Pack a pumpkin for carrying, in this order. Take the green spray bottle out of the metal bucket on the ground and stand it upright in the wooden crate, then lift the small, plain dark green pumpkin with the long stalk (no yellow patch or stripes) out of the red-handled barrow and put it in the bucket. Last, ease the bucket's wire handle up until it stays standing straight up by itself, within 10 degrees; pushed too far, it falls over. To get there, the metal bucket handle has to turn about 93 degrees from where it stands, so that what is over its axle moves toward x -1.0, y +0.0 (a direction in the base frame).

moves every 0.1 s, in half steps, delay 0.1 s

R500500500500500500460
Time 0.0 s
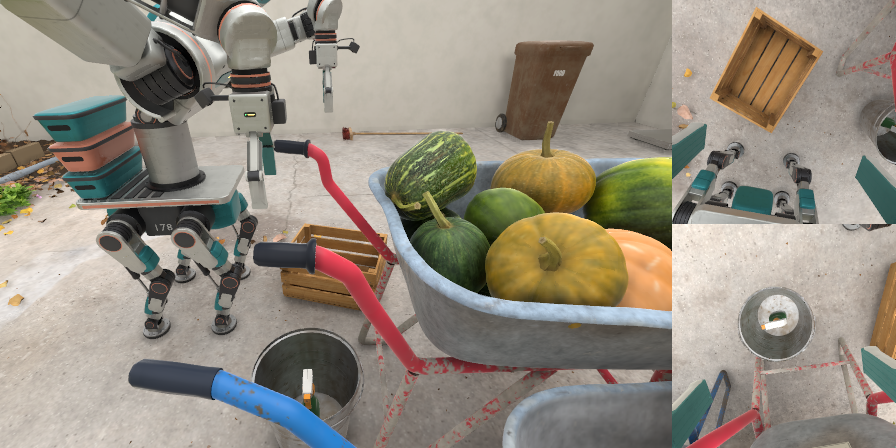C530 R468564392500600500496500600144e393462379 L497551520500600500504500400144e487492604

R501502498502498501460
R505504497503494502460
R510510490508488506460
R518516484514480511460
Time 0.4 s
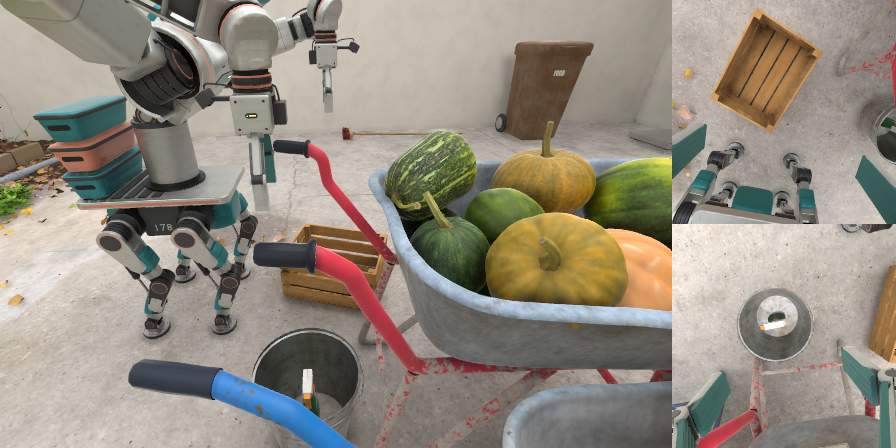C530 R468564392499600501494499600104e393463379 L497551520500600500504500400144e487492604

R525524479517472514460
R530530475522466515473
R533534475520462513500
R533538478521460512500
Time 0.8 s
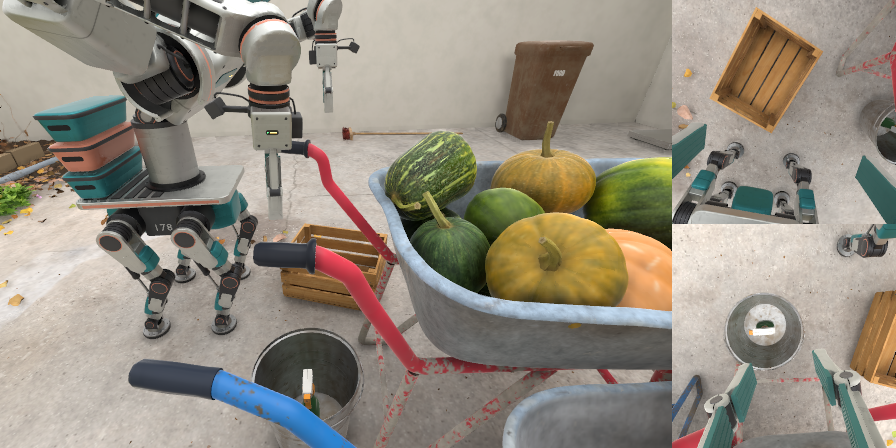C530 R473568388490599511478487597062e400470373 L497551520500600500504500400144e487492604

R535544479521460509500
R533548481521460506500
R532554482519460502500
R532558485517458501500
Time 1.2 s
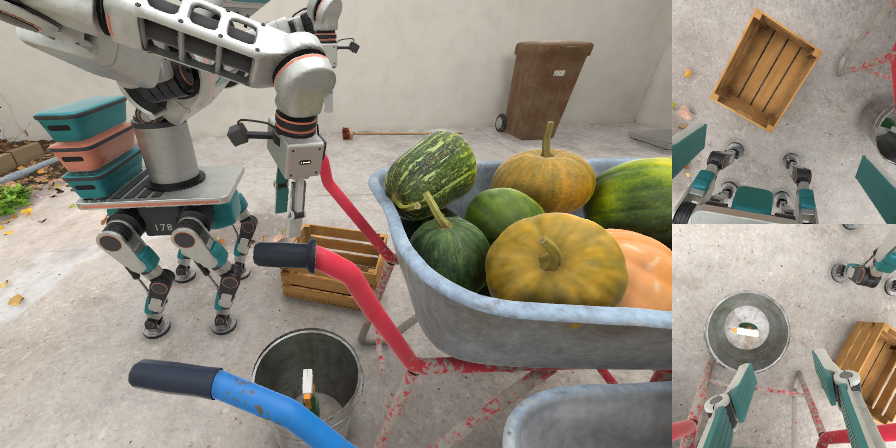C530 R478576384481596520456473586062e410484366 L497551520500600500504500400144e487492604

R532560489514458498500
R532560492512460497500e530616478
R528558494509464495500
R522554495508470493500
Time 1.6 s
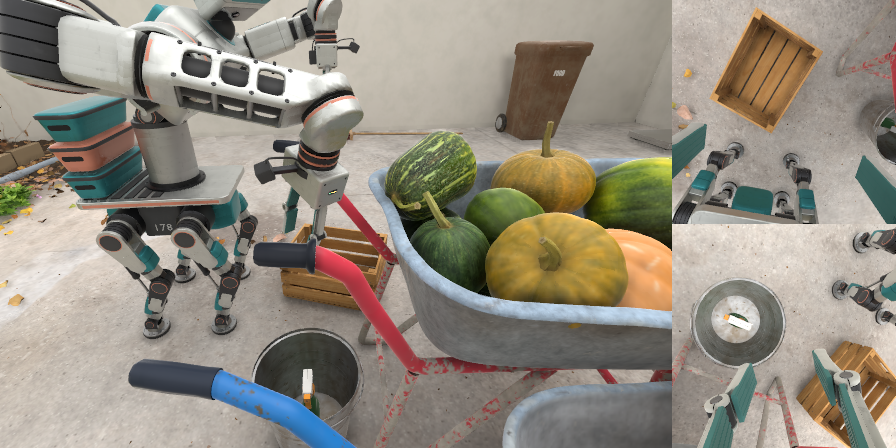C530 R484586383476594524437466570062e418502361 L497551520500600500504500400144e487492604

R517550495506474492500
R517546498505476494500
R517552498505474491500
R518568499506468489500
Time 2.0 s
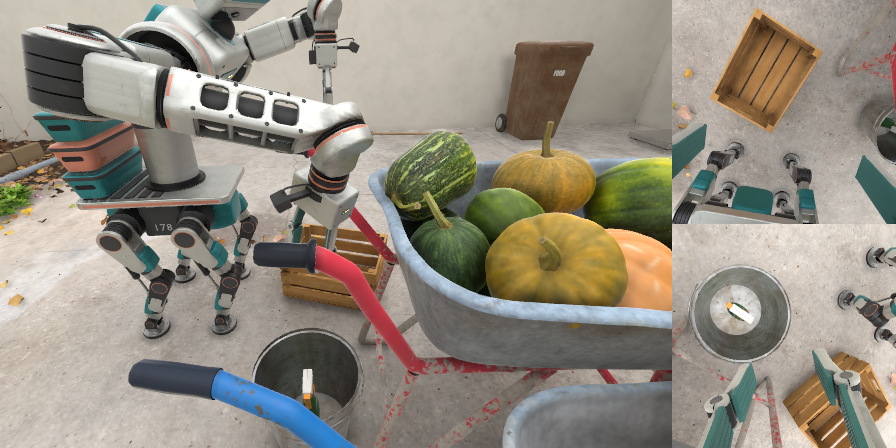C530 R487595382475594523425466557062e422510360 L497551520500600500504500400144e487492604

R516586500508462486500
R511600499508460483500
R503610500509460479500
R493618499509460476500
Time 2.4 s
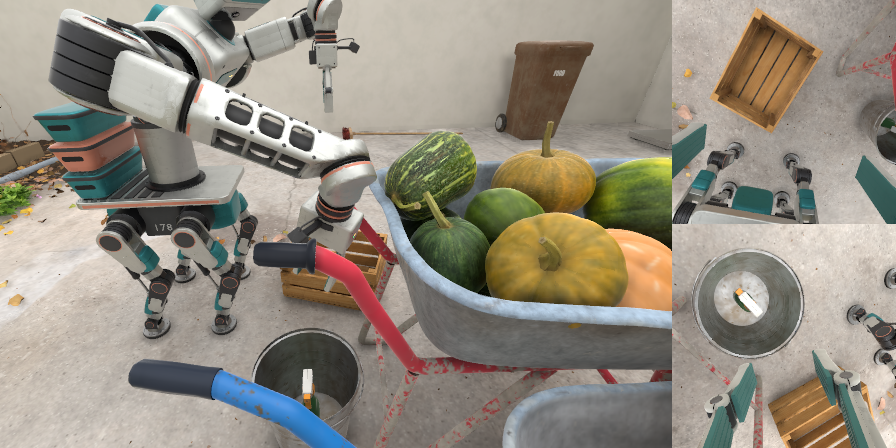C530 R489610382476595522412469537062e429508362 L497551520500600500504500400144e487492604

R483622499507462475500
R473626502507466472500
R466628501505470471500
R463630501504472472500
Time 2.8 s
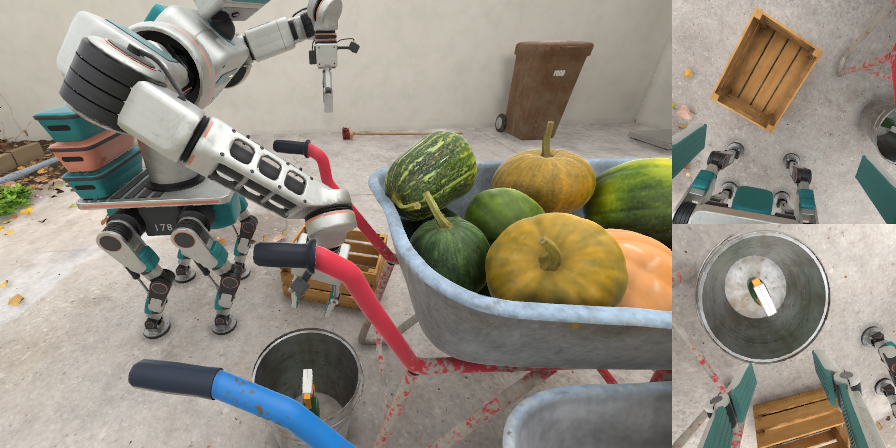C530 R486631382485596523403481515062e431514362 L497551520500600500504500400144e487492604

R463630501503476474500
R468630502503478477500
R474628500502482481500
R482622501501488486500
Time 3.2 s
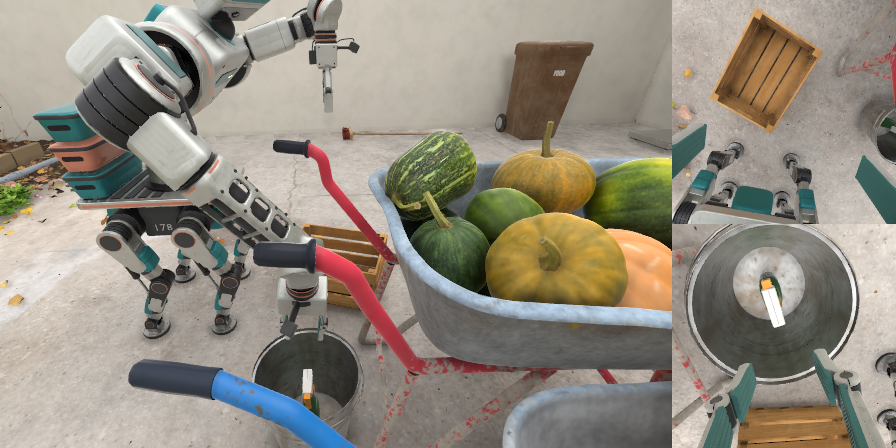C530 R480653382495597524400495500062e433520363 L497551520500600500504500400144e487492604

R488608498499494492500
R493582499
R498550499
R500524500
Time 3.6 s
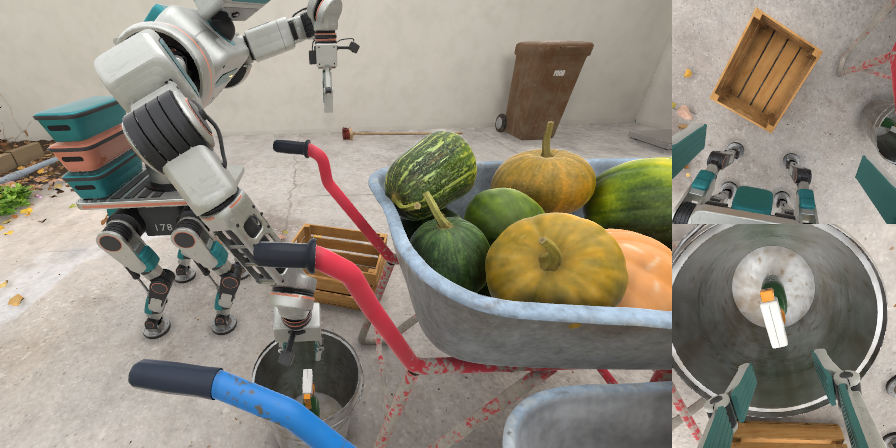C530 R478671382498597524400499496062e442530367 L497551520500600500504500400144e487492604

hold
hold
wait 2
R498498499
R499492494
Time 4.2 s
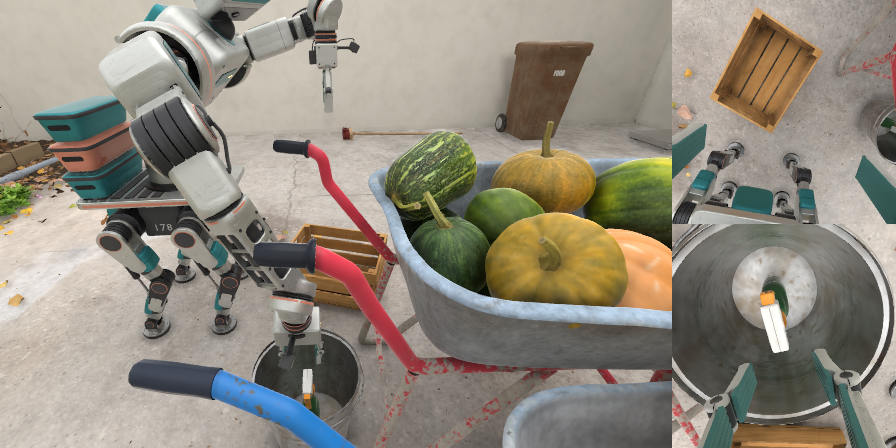C530 R478673382499597523400500496062e443533368 L497551520500600500504500400144e487492604

R499484489
R498476480498500499500
R496466473
R493458467497500500500
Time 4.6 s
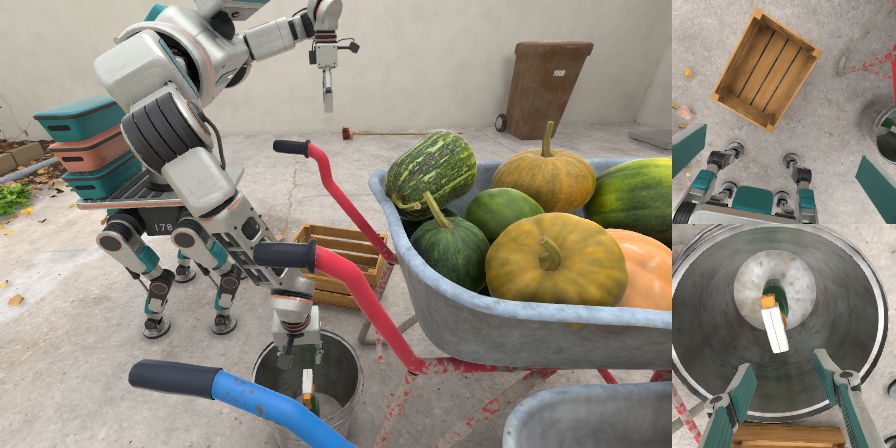C530 R478670380499597523400500496062e442531367 L497551520500600500504500400144e487492604

R490452464
R487450462
R481448462499502502500
R479448465499502502500
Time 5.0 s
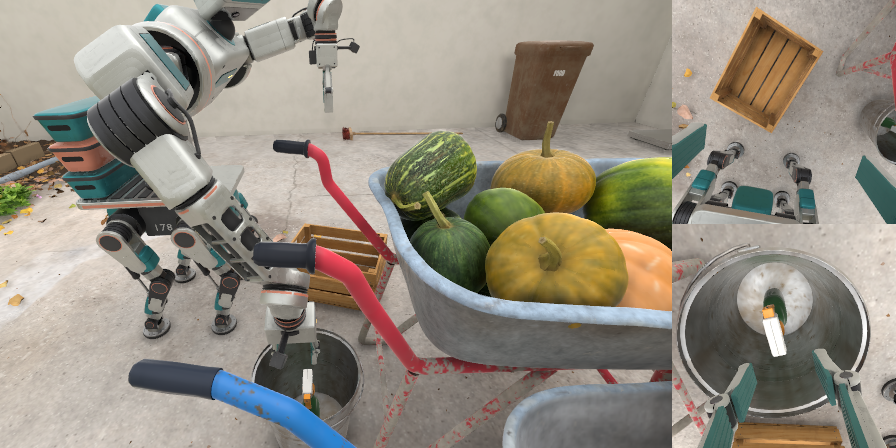C530 R476661374499598522400500496062e434526363 L497551520500600500504500400144e487492604

R474452469496502502500
R471456475
R471464482
R472470490499502502500e421514493
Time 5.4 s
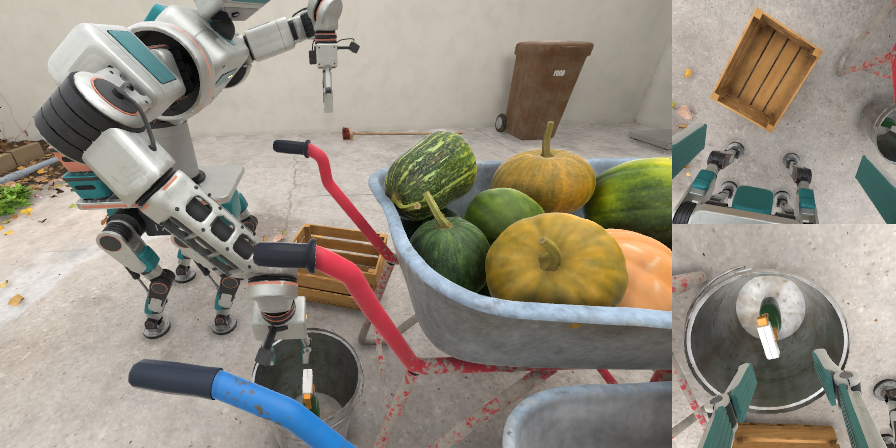C530 R472653369499598520400499497062e421524360 L497551520500600500504500400144e487492604

R476478499e422528499
R481486508498502499500e425542502
R489492517e431554506
R494498523497500498500e439556510
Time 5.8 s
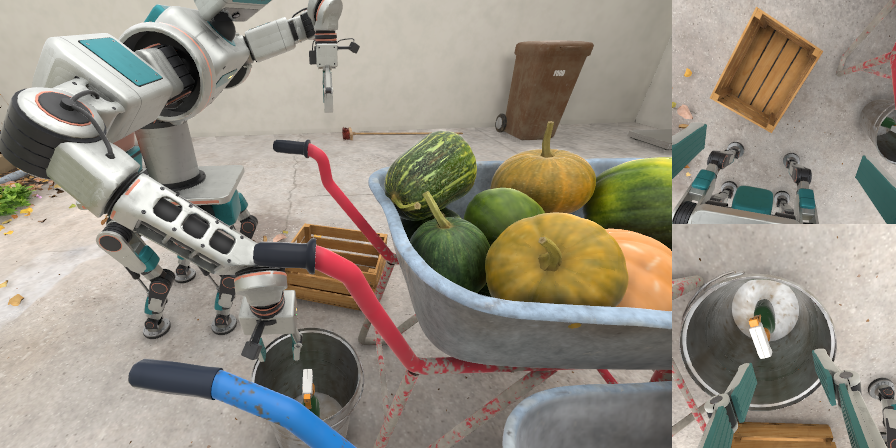C530 R468649368499598519400499498062e407528359 L497551520500600500504500400144e487492604

R502502530497500498500e449560513
R508506532498500496500e456564516
R518504532499500494500e464568520
R521504535499500494500e474564520
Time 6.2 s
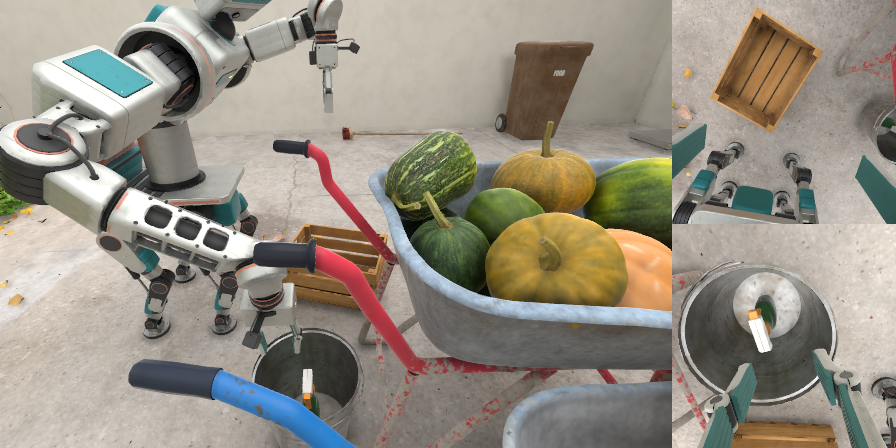C530 R468650373501598518400501498062e398538361 L497552520500600500504500400144e487492604

R525504533497500495500e482556519
R524504531497500495500e488550518
R523502526e492542517
R517502521498498496500e494534513
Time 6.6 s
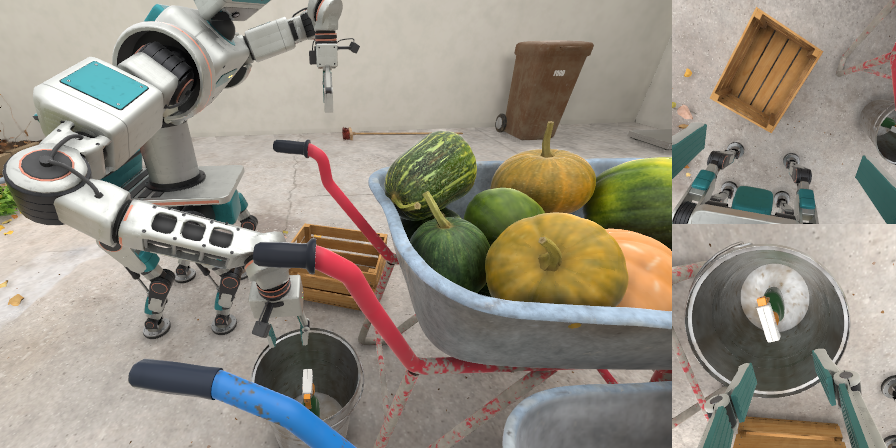C530 R472650379504599516400504498062e394548364 L497551520500600500504500400144e487492604

R514502514500498497500e497526510
hold
hold
hold
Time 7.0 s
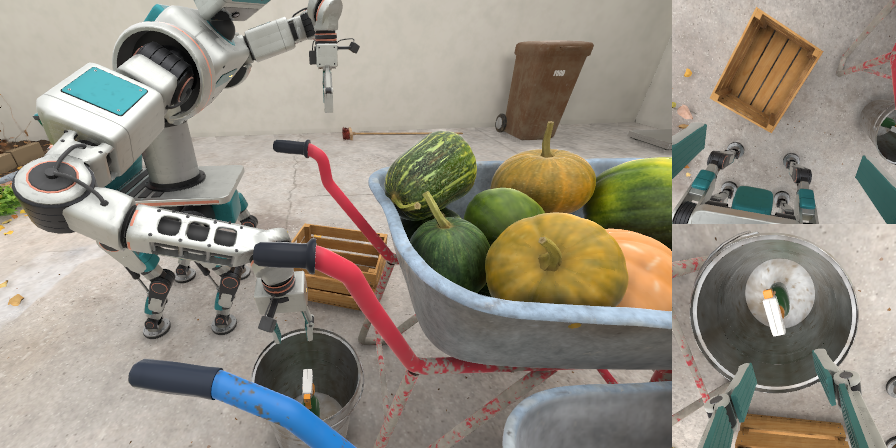C530 R474650381505599516400506497062e393553366 L497551520500600500504500400144e487492604

R500500500
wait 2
R502512501
R506528502502500501500
R512558504503500502500
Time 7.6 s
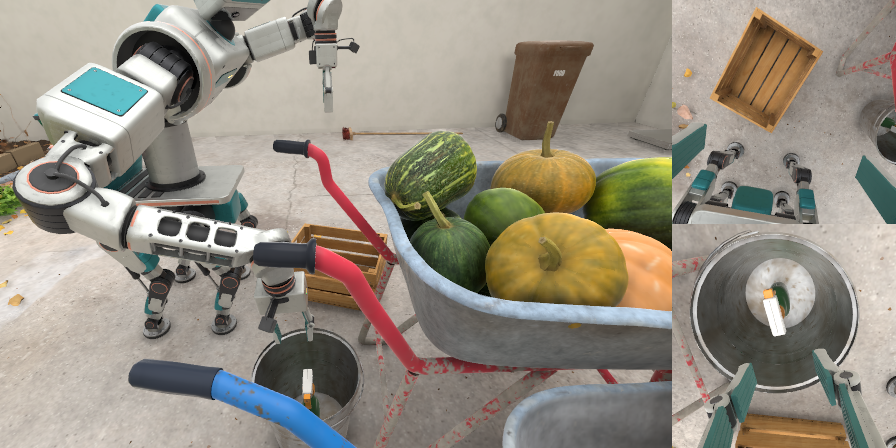C530 R475651381505599516400506497062e393553366 L497551520500600500504500400144e487492604

R518582504505500504500
R519606505505500504500e536590544
R521618506506500502500
R518622509506500502500
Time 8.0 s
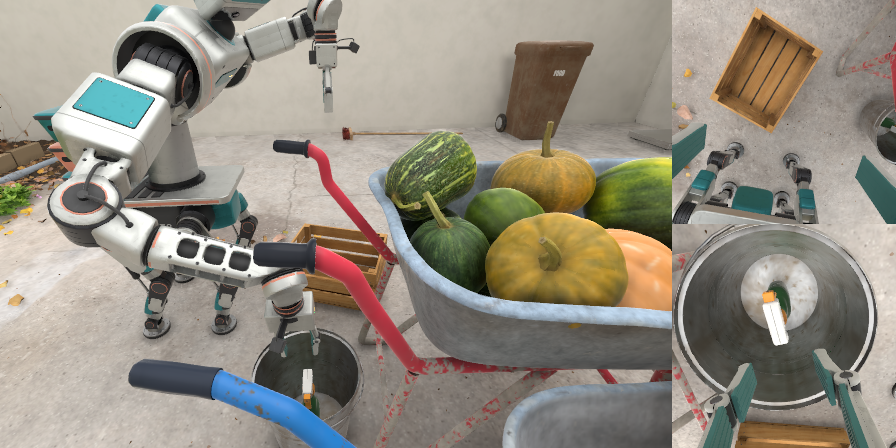C530 R477666382503598519400503497062e399563370 L497551520500600500504500400144e487492604

R515618507505500504500
R511602506505500504500
R506582502
R503560502502500501500
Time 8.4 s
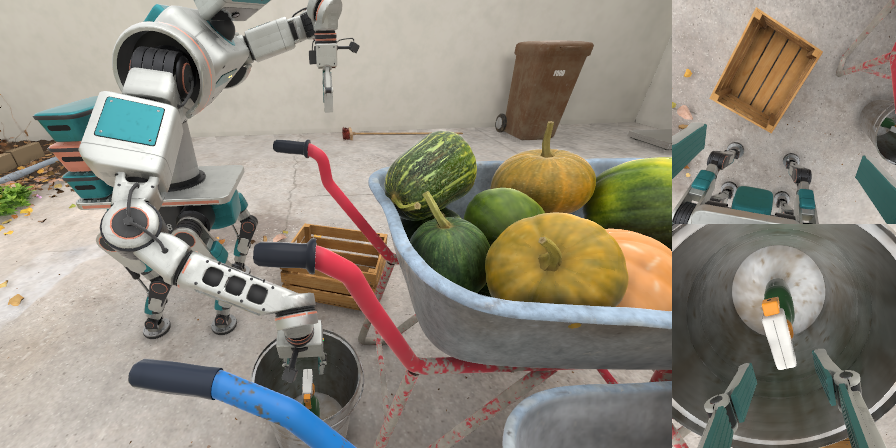C530 R480685383500597524400501497062e407579381 L497551520500600500504500400144e487492604

R502546501
R500536500
R500530500500500500500
R500518500
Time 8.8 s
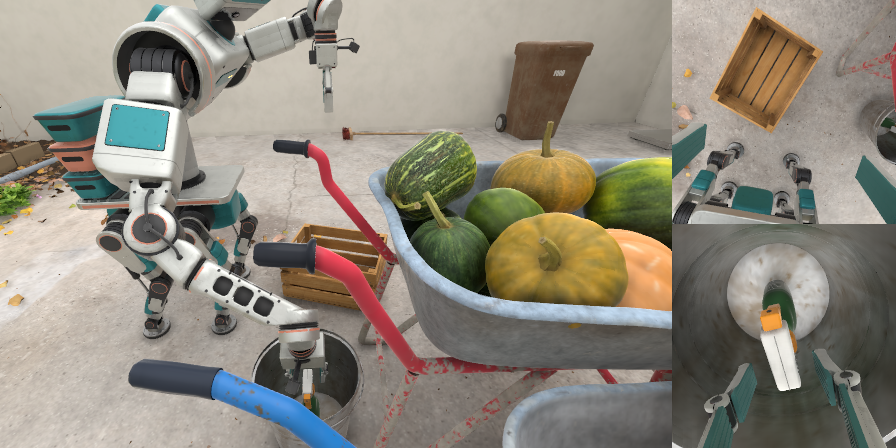C530 R480693383499597524400500497062e412584386 L497551520500600500504500400144e487492604

hold
hold
R500500500500500500460
R500500500500500500460
R500500500500500500460
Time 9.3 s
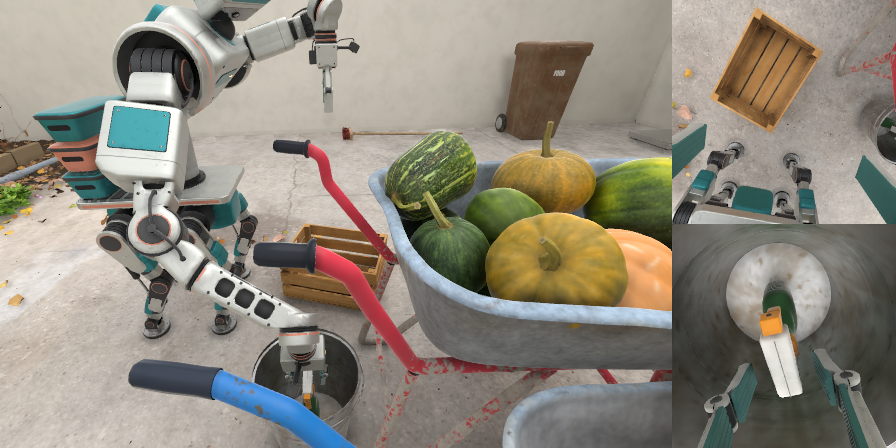C530 R480695383500597524400500497062e413585388 L497551520500600500504500400144e487492604

hold
R500500500500500500460
R501500498500500500476
hold
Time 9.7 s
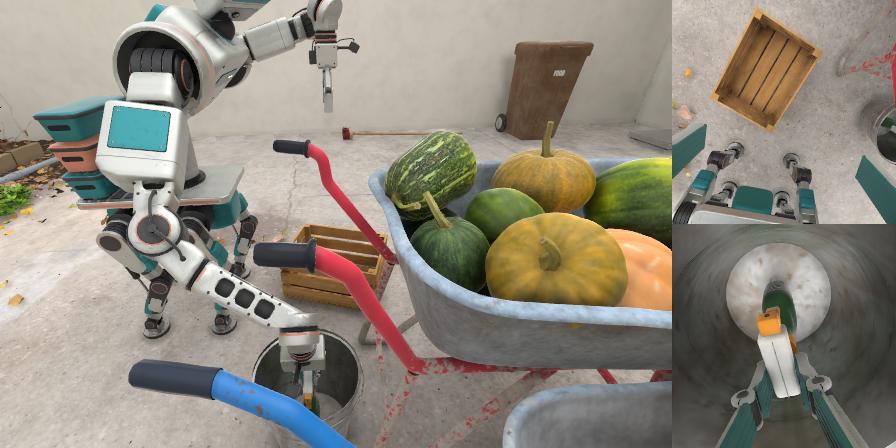C530 R480695383500597524400500497024e413585388 L497551520500600500504500400144e487492604

hold
R500500500
hold
hold
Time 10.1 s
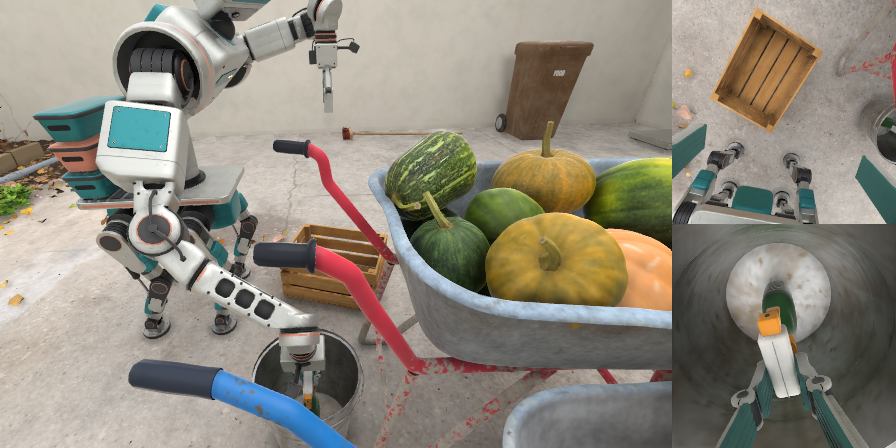C530 R480695383500597525400500497024e413585388 L497551520500600500504500400144e487492604

R501488498
R501472498
R503442500500498500500
R505416504500496500500
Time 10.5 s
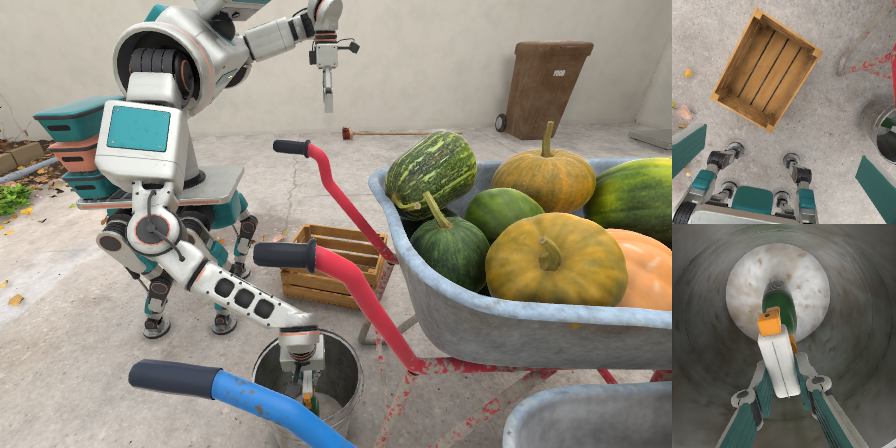C530 R480694383499597524400500497024e412585387 L497552520500600500504500400144e487492604

R508388506500494500500
R514372511500490500500
R520364516502486501500e491432447
R524364521502482501500
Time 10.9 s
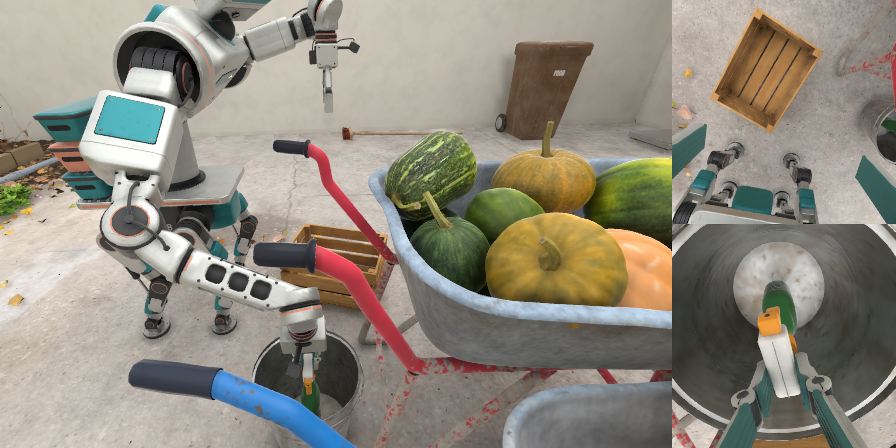C530 R481677384499597524400500494024e408576378 L497551520500600500504500400144e487492604

R530366526500478503500
R536366529499476502500
R541368535500472503500
R545372536502470501500
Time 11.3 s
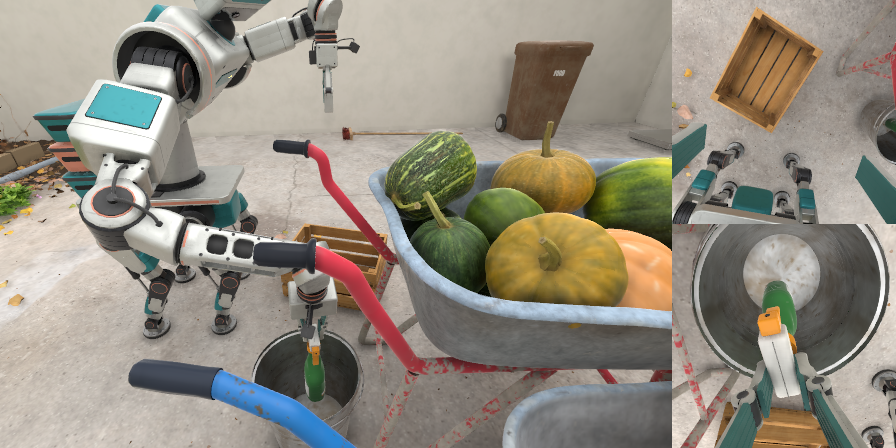C530 R486655388494597523402498482024e410564371 L497551520500600500504500400144e487492604

R549376541502466501500
R552378547502464501500
R547384560502460501500
R535396571503460502500
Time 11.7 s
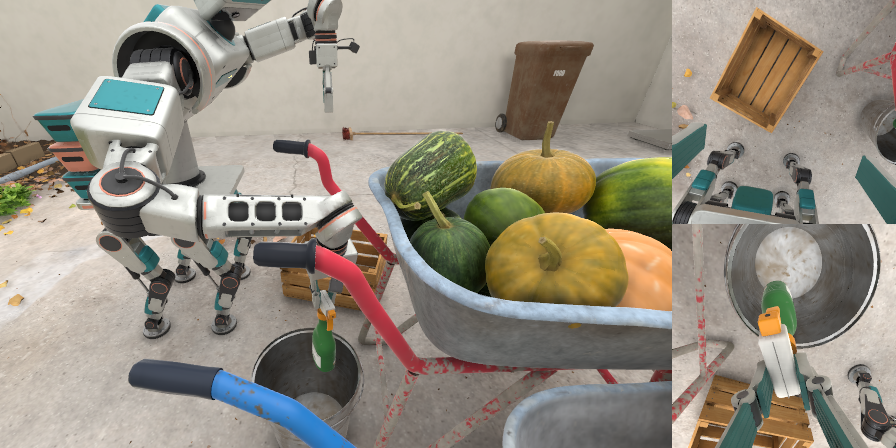C530 R494634395487597522407496464024e420556368 L497551520500600500504500400144e487492604

R513422587504462501500
R488452598504468501500
R461488604503474500500e506520512
R441516606503482500500e490530513
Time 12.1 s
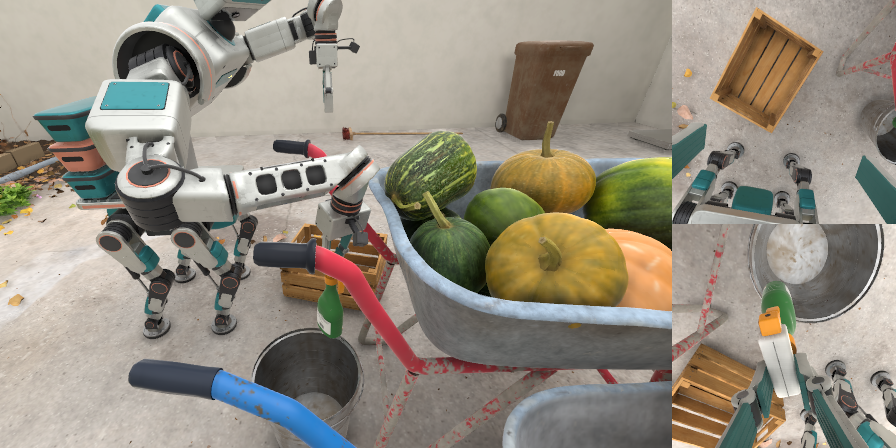C530 R497619409481596519418495444024e430555369 L497551520500600500504500400144e487492603

R428540601503488500500e476538511
R421554596504494501500e468538511
R418564588504498501500
R418568583
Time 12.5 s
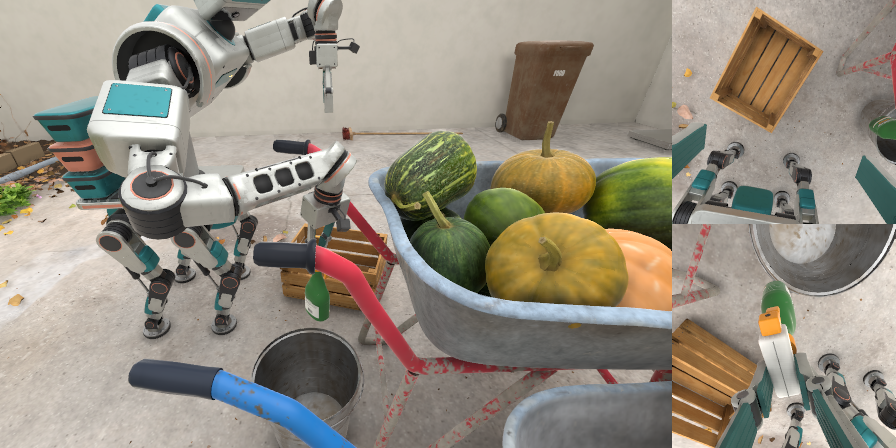C530 R486625427480596518423496436024e426561371 L497552520500600500504500400144e487492604

R415572578
R415574578503502500500
R417572579
R417568582e452560538
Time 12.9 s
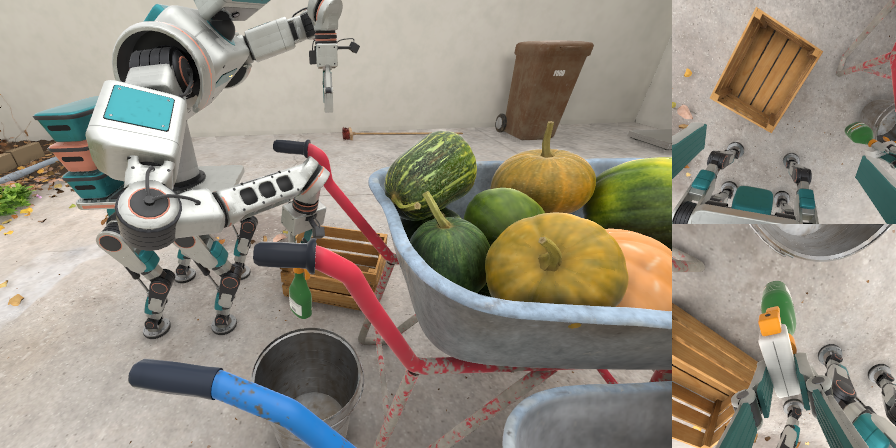C530 R471638441481596519423497436024e419569375 L497551520500600500504500400144e487492604

R420562587502500501500
R421556593503500500500
R425546601503498500500
R429534609504496501500e471566566
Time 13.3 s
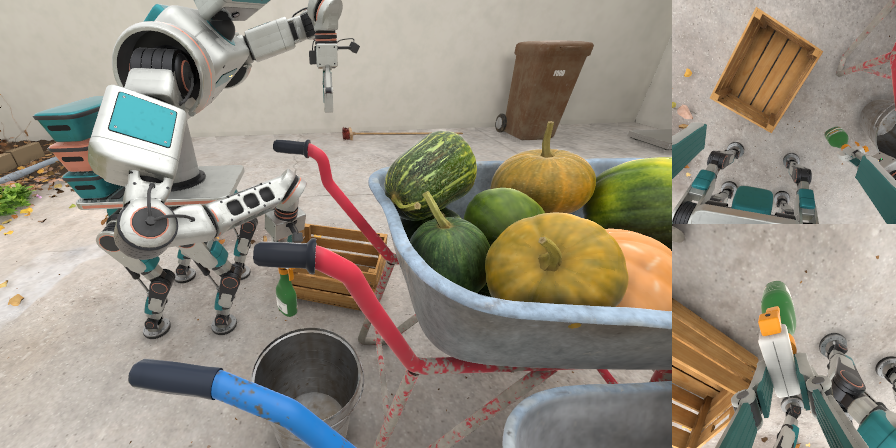C530 R457650455482596520422499437024e411580382 L497551520500600500504500400144e487492604

R440516618504494501500
R452496625503492500500
R469472626503490500500
R484450623503488500500e547556591
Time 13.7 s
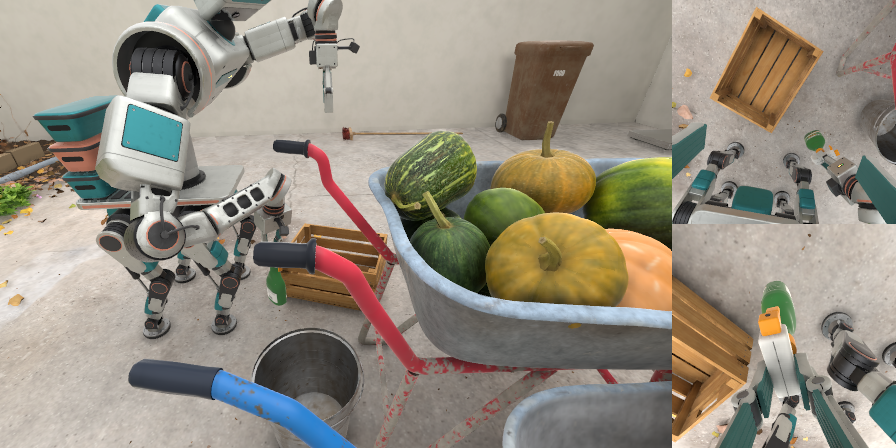C530 R446654475482596520424500434024e407591395 L497551520500600500504500400144e487492604

R502430614503486500500
R515416609504484498500
R529412605504482498500
R538418604503480500500
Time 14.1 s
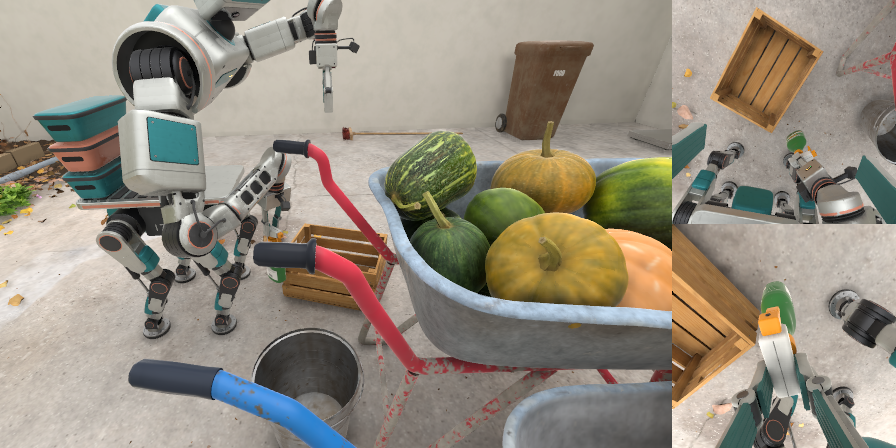C530 R445644495481596518430499429024e419600411 L497551520500600500504500400144e487492604

R549436605501480498500e627494604
R561458607501480498500
R570494602501480498500
R577528589501480498500
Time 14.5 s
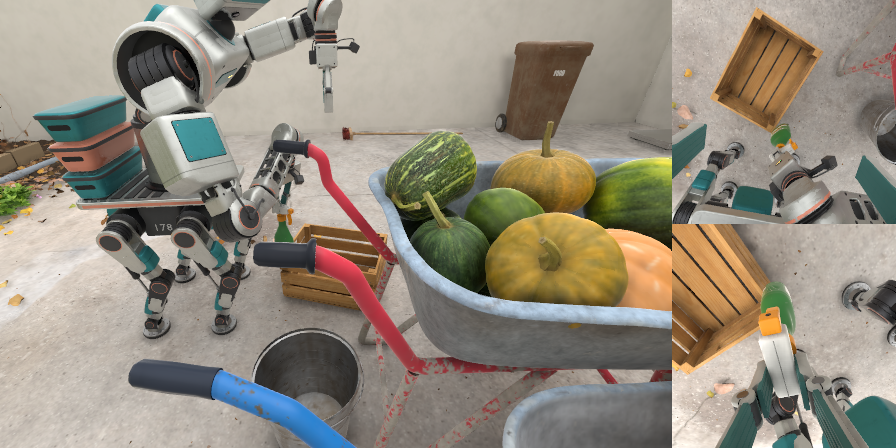C530 R453633514479597516439499421024e442600428 L497551520500600500504500400144e487492603

R579562571500482497500
R579586552500486497500e473520586
R573604537500488497500e468518572
R567612528500490497500
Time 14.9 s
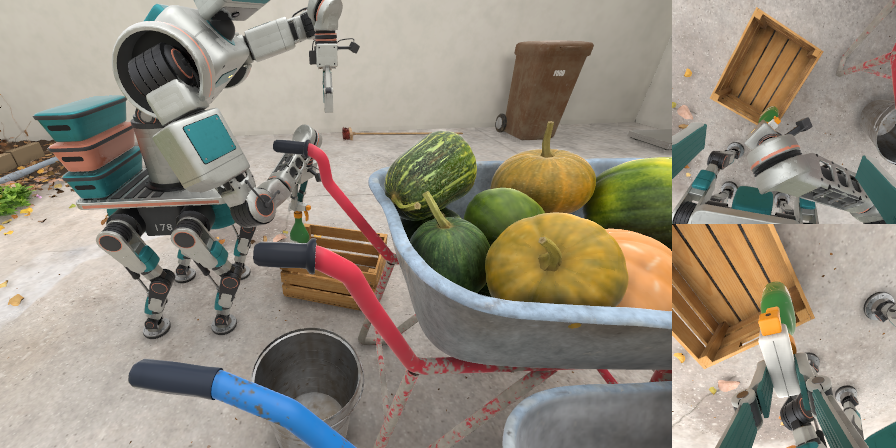C530 R466642528478597513448500414024e445601446 L497551520500600500504500400144e487492604

R564618523500492497500
R559620519500492497500
R553624517498492499500
R544626515
